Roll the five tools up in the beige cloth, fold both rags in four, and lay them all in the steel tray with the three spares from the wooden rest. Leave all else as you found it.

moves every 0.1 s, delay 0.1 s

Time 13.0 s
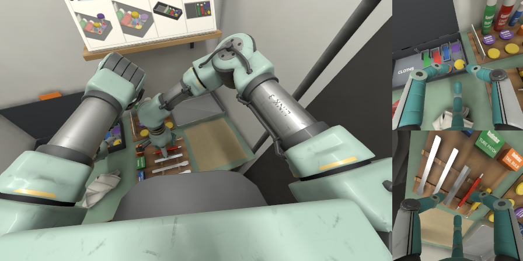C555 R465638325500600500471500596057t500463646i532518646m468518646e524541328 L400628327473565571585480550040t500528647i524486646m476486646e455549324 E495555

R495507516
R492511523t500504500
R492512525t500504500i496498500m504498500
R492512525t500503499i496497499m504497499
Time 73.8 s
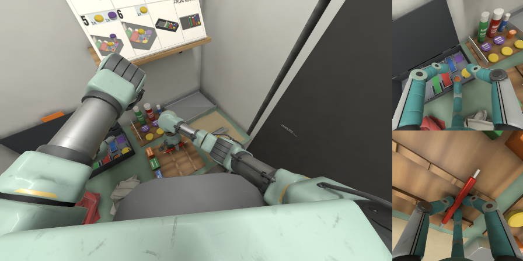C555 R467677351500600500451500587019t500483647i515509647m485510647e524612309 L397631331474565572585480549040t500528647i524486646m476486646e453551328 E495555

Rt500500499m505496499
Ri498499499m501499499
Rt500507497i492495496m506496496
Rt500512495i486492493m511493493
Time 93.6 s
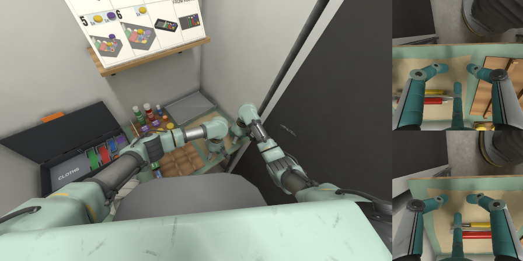C556 R556676359500600500400500493041t500471646i524514646m475515646e577624292 L520675335500600500456500410042t500529647i525485646m475485646e457606304 E495555

R501506500 L499514499
R500505499 L499510499
R499504499 L499506499500500500500
R499504499 L499504499
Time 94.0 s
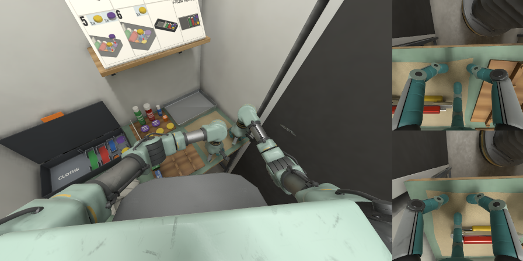C556 R556679359500600500400500493041t500471646i524514646m475515646e577624292 L520679335500600500456500410042t500529647i525485646m475485646e458607303 E495555

R499503499 L499503499
R499503499 L499503498
hold
hold
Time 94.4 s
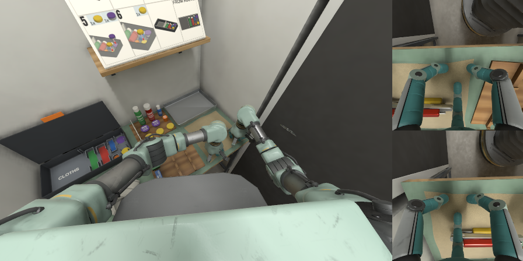C556 R556680359500600500400500493041t500471646i524514646m475515646e576624292 L520680335500600500456500410042t500529647i525485646m475485646e459608302 E495555

hold
R498499499t500504500i497499500m503498500 L499500500t500496500i497502500m503502500
R497499500 L499500502t500495500m504502500
R496499500t500505500m504498500 L499500503t500495500i496503500
R495500501t500504500i497498500m504498500 L498500503t500495500i496502500m504502500
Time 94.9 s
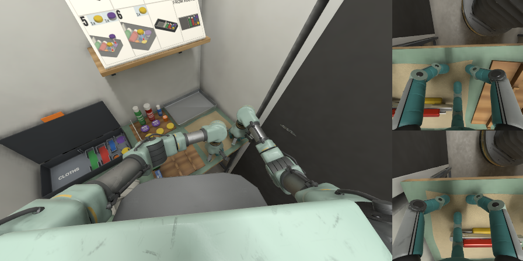C556 R556680360500600500400500493036t500474646i522513646m477513646e576624292 L520680336500600500456500410036t500525647i523487646m477487646e459608303 E495555

R495500501t500504500m504498500 L498500503t500495500i496502500m504502500
R495500501t500504500i497498500m504498500 L498500504t500495500i496502500m504502500
R495500501t500504500i497498500m504498500 L498500504t500495500i496502500m504502500
R495500501t500504500i497498500m504498500 L498500504t500495500i496502500m504502500
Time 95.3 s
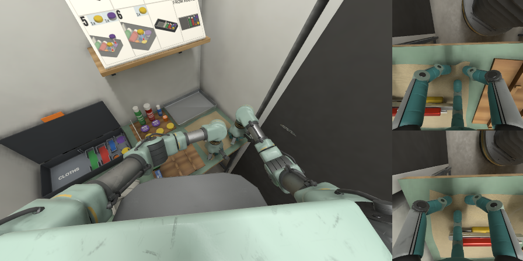C556 R555680360500600500400500493028t500479646i520512646m481511646e575624293 L520680337500600500456500410026t500519646i519489646m481489646e460607303 E495555

R495500501t500504500i497498500 L498500504t500496500i496503500m504502500
R495500501t500504500i496498500m504498500 L497501504t500496500i496503500m504502500
R495500501t500504500 L497501504t500496500i496503500m504502500
R495500501t500504500i496498500m503498500 L497501504t500496500i495502500m504502500
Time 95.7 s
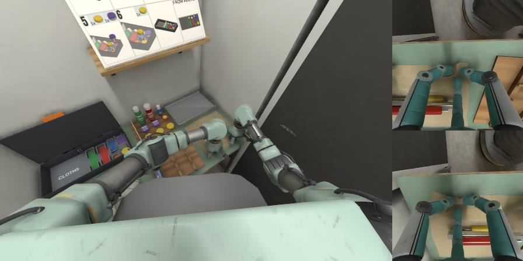C556 R553680361500600500400500493019t500485646i518510646m485509646e574623294 L520680339500600500456500410016t500513646i516491647m485492646e460606303 E495555

R495500501t500504500i496498500m504498500 L497501504t500496500i495502500m504502500
R495500501t500504500i496498500 L497501503t500496500i495502500m504502500
Rt500504500i496498500m504498500 L497501502t500496500i495503500m504502500
Rt500504500i496498500m504498500 Lt500495500i495503500m504502500
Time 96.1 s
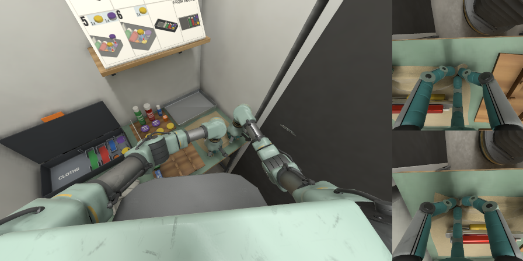C556 R552680362500600500400500493011t500490646i515508646m489506646e573623295 L520680340501600500456500410008t500509647i512493647m489494647e461606304 E495555

Rt500504500i496498500 Lt500495500i499500500m505503500
Rt500504500i496497500m504498500 Lt500495500i500500499
Rt500505500i500499500m504497500 Lt500494499m505503500
Rt500506500m505497500 Lt500497499m505503499
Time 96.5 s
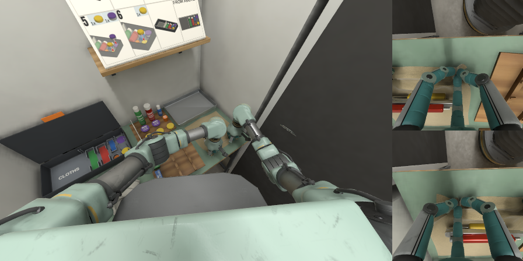C556 R552680362500600500400500493007t500491647i513508647m491506647e573623295 L520680340501600500456500410003t500505647i512493647m492495647e461606304 E495555

Rt500505497i494496497m505496497 Lt500499499m506504499
Rt500513492i483490490m516490489 Lt500491495i489507494m510507493
Rt500521487i474484483m525484481 Lt500483490i479512487m519512485
Rt500523485i473484480m527483478 Lt500476485i472516480m526516477
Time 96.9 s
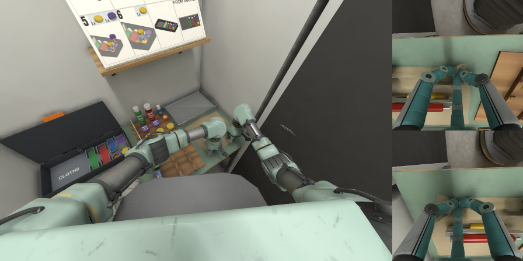C556 R552680362500600500400500493002t500493647i510506646m492505647e573623295 L520680341500600500456500410002t500505647i512493647m495496647e461606304 E495555

Ri475485481 Lt500477485
hold
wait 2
R499497499 L498497499
R499493500 L497493500
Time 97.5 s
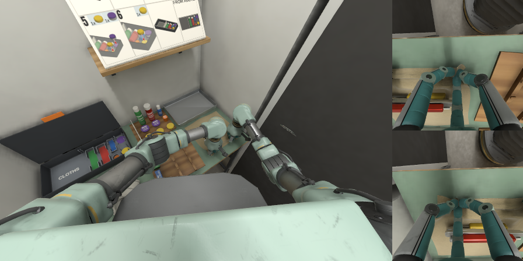C556 R552680362500600500400500493001t500494647i509506645m492505647e573623295 L520680341500600500456500410000t500504647i511492647m495495647e461606304 E495555

R498489501t500522486 L497490501
R498486502 L496487501
R497484503 L495485502
R496483505 L494484504
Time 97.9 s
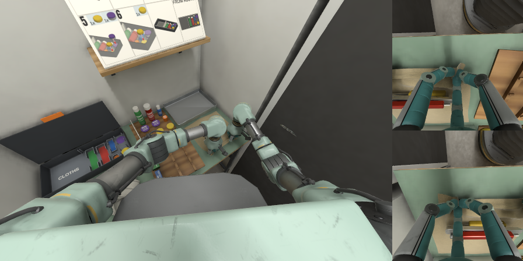C556 R551677362500600500400500493001t500494647i508505645m492505647e572623295 L519677341500600500456500410000t500504647i511492647m495495647e459605304 E495555

R495483506 L494483505
R495483507 L494484506
R494484508 L493484508
R492484510 L492485510
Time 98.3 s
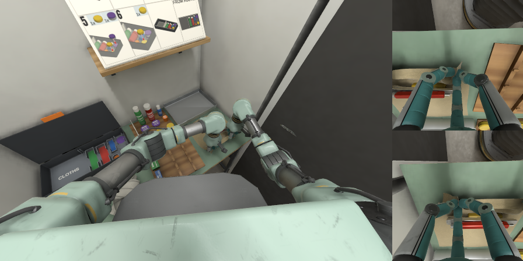C556 R550672365500600500400500493001t500494647i508505645m492505647e571621298 L518672343500600500456500410000t500504647i511492647m495495647e458602307 E495555

R491485511 L490486511
R492486511 L490487510
R494490507 L493490507
hold
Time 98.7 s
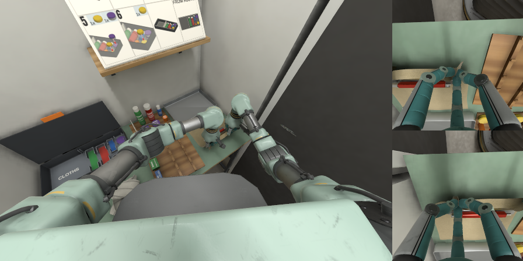C556 R547669368500600500400500493001t500494647i508505645m492505647e569619301 L515669346500600500456500410000t500504647i511492647m495495647e456601308 E495555

hold
hold
hold
hold
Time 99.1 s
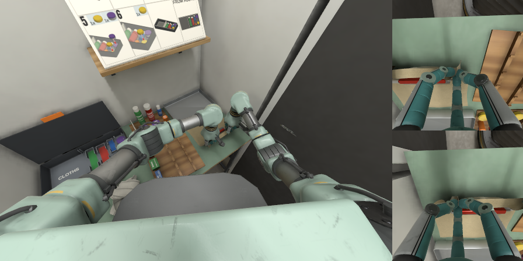C556 R547668369500600500400500493001t500494647i508505645m492505647e569618302 L515668347500600500456500410000t500504647i511492647m495495647e456600309 E495555

hold
R496498504 L494499504
R492498510 L490499509
R490498515 L487499514
R489498516 L486499515
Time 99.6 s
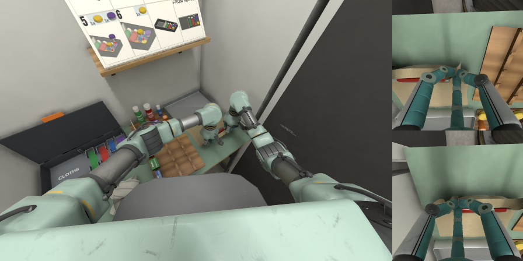C556 R545668372500600500400500493001t500494647i508505645m492505647e566616305 L513668350500600500456500410000t500504647i511492647m495495647e456599309 E495555

R490499514 L487500514
R492500512 L489501512
R493501511 L490502510
R494501510 L491502509
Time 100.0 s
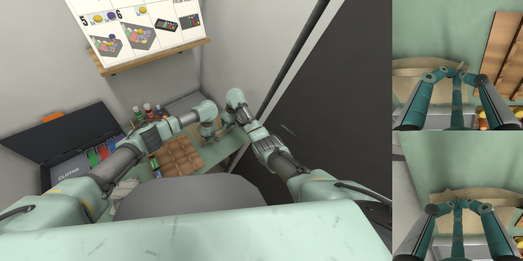C555 R543669380500600499400500494001t500494647i508506645m492505647e563613312 L510669359500600500455500411000t500504647i511492647m495495647e456598314 E495555

R493501510 L490502509
R494501510 L491501509
R495500507 L492501506
hold
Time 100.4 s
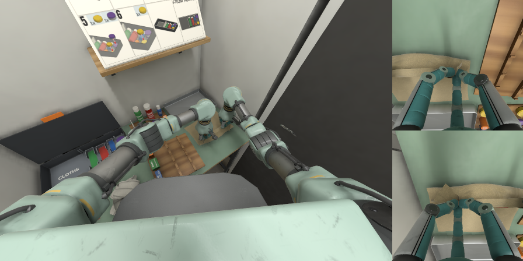C556 R540669379500600499400500493001t500494647i508506645m492505647e560611311 L507669358500600500456500410000t500504647i511492647m495495647e456597310 E495555

hold
hold
R501498498 L498498498
hold
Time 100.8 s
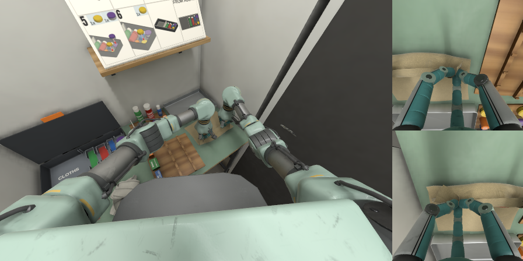C555 R540670384500600500400500494001t500494647i508506645m492505647e559610316 L508670362501600500455500411000t500504647i511492647m495495647e456598315 E495555

R500499500 L496499500
R498501503 L494501503
R496502506 L492503505
R495503508 L491505507
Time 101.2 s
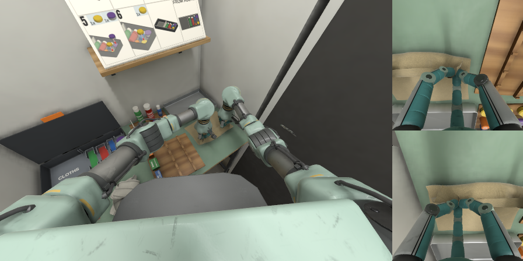C556 R539670381500600500400499493001t500494647i508506645m492505647e559609313 L506670359501600500456500410000t500504647i511492647m495495647e457597310 E495555

R495503509 L491506507
R495504508 L491506506
R496505507 L491507505
R497506506 L491507505
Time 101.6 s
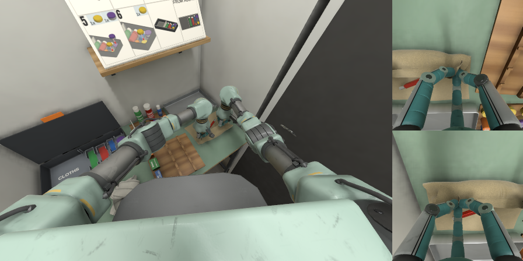C555 R538672388499600499400499494001t500494647i508506645m492505647e556606319 L505672366501600500455500411000t500504647i511492647m495495647e458597315 E495555

R498505505 L492507504
hold
hold
hold
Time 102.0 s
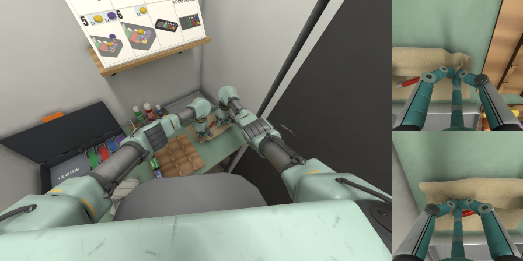C556 R536674386500600500400499493001t500494647i508506645m492506647e553602319 L503673364501600500456501410000t500504647i511492647m495495647e460596310 E495555

hold
hold
R501498499i477485482m527484479 L495502498i474516481m525516479
Rt500512491i485490489m518489487 Lt500488491i482512487m516511486
R500497500t500494497i501499497m500499496 L495501498t500508498i498502496m498501496
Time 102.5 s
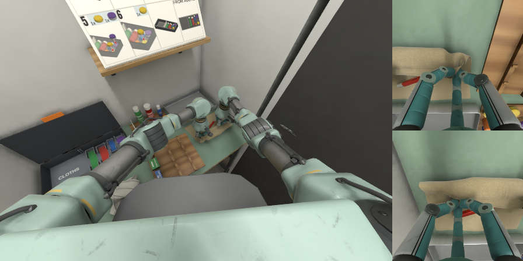C556 R536674387500600500400499493001t500494647i508506645m492506647e552602319 L503673365501600500456501410000t500504647i511492647m495495647e460596311 E495555

R500497500t500482500i513506501m487506500 L495500498t500520501i510495500m484493500
R500496500t500479501i515507502m484509501 L495499499t500518500i512494501m481491501
R498496499t500483502i515508503m484509502 L497497499t500518501i513493502
Rt500489501i509504502m492504501 L498496499t500508500i512494502m492496501
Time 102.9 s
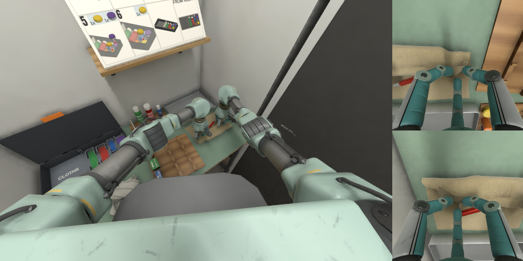C555 R537674391500600500400500494032t500475646i520512646m480512646e552601323 L502674369500600500455500411030t500523646i519489645m479488646e460596315 E495555

R498496499t500496500m498501500 Lt500503500i509495502m498499500
R498497499t500501500 L499496499i507496502
R498496499t500505499i496498499m504498499 L499496499
R498496499t500510497i488493495m511494496 L498496499
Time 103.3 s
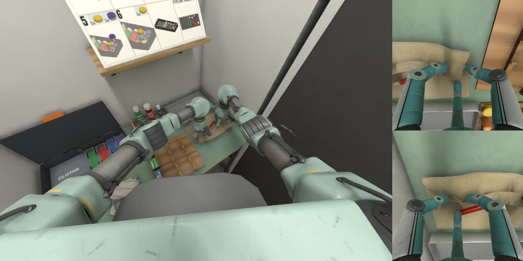C555 R537673392500600500400500494038t500472646i524513647m477513646e551600323 L502673369500600500455500411039t500526646i526485647m477487646e460596315 E495555

R498495499t500514495i481489491m518490492 L498495499i501500501
R497490498t500511496i486492494m513492494 L496490498i499500500
R497485497t500504500i495498499m504497499 L494485497i498501500
R496481496t500489504i514508506m486508506 L493481496i496502499
